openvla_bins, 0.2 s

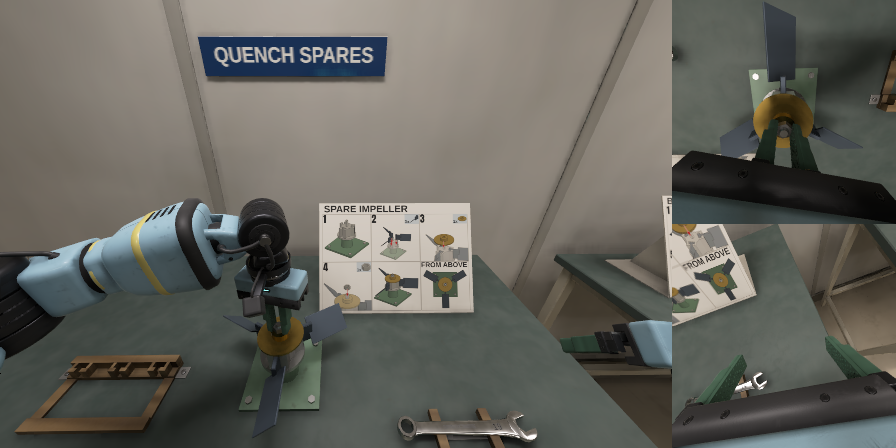R 421 190 367, 7 47 88, 99 5 -11, 110. L -107 189 456, 0 89 46, -97 -11 21, 18. Base. Head 7 27. Camera 520, 0 -89 -45

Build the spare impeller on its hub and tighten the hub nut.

128 128 128 128 128 128 255 128 128 128 128 129 128 0 128 128 128 128 128
